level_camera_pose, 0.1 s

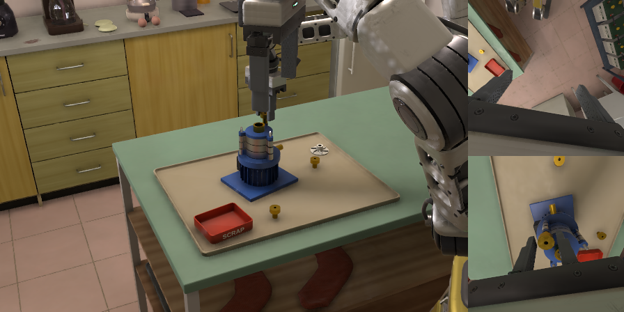R 65 613 1330, 0 100 0, 60 0 -80, 34. L 47 274 686, 0 100 0, -37 0 -93, 110. Base. Camera 804, -1 49 87, 100 3 0
R516653582500600500560500420034 L512569422500600500463500407110 B500500500

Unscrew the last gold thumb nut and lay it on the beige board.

R516653582500600500518500402034
